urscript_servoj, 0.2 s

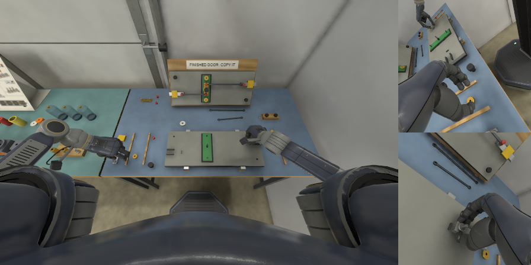R joints 85 59 -122 112 16 -52 55, 417 -261 62, 2 -3 -100, 100 0 2, 15, tips 15 28 125, 24 58 125, 7 58 125, -10 43 56, -22 42 51. L joints 97 73 -107 93 110 -78 -99, 302 360 108, 0 0 -100, 0 100 0, 32, tips 15 -24 124, 24 -70 125, 6 -70 125, -10 -40 66, -22 -39 60. Torso joints 698. Base. Head 0 60. Camera 99 1 692, 50 0 -87, 0 -100 0
servoj([1.4903, 1.0333, -2.1275, 1.9535, 0.2804, -0.9006, 0.9603]) # right
rq_move(216) # right
set_thumb([0.015, 0.028, 0.125]) # right
set_index([0.024, 0.058, 0.125]) # right
set_middle([0.007, 0.058, 0.125]) # right
set_ring([-0.010, 0.043, 0.056]) # right
set_little([-0.022, 0.042, 0.051]) # right
servoj([1.6944, 1.2796, -1.8606, 1.6178, 1.9191, -1.3584, -1.7242]) # left
rq_move(171) # left
set_thumb([0.015, -0.024, 0.124]) # left
set_index([0.024, -0.070, 0.125]) # left
set_middle([0.006, -0.070, 0.125]) # left
set_ring([-0.010, -0.040, 0.066]) # left
set_little([-0.022, -0.039, 0.060]) # left
set_torso([0.698])
set_base([0.000, 0.000, 0.0000])
set_head([0.0008, 1.0488])

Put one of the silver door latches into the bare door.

servoj([1.4934, 1.0185, -2.1388, 1.9371, 0.2626, -0.8894, 0.9615]) # right
rq_move(254) # right
set_thumb([0.016, 0.047, 0.120]) # right
set_index([0.023, 0.051, 0.122]) # right
set_middle([0.006, 0.047, 0.120]) # right
set_ring([-0.010, 0.042, 0.056]) # right
rq_move(170) # left
set_thumb([0.015, -0.023, 0.124]) # left
set_base([0.000, 0.000, -0.0002])
set_head([0.0021, 1.0468])
